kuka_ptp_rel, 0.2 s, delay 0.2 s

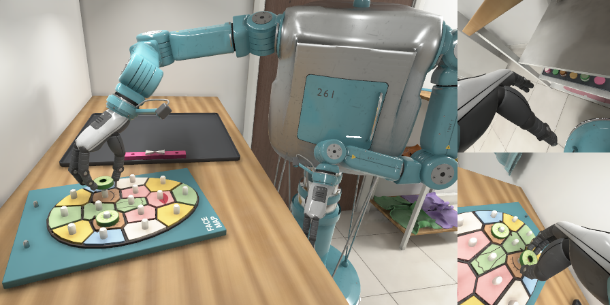R joints 67 72 -64 104 45 -70 68, 545 -444 864, 0 0 -100, 86 -51 0, 32, tips 15 23 124, 24 69 125, 6 70 125. L joints 16 10 -75 109 -20 -93 73, 267 -21 654, -14 0 -99, -99 0 14, 96, tips 15 12 123, 21 -106 124, 4 -106 125. Torso joints 240. Base. Camera 975 -53 1181, -87 -26 -42, -31 95 6

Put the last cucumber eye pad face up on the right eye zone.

R: PTP_REL {A1 0.01, A2 -0.09, A3 0.00, A4 -0.09, A5 -0.02, A6 -0.03, A7 -0.03}
R: GRIP(16.7)
L: PTP_REL {A1 0.02, A2 0.01, A3 0.04, A4 -0.02, A5 0.06, A6 0.04, A7 -0.02}
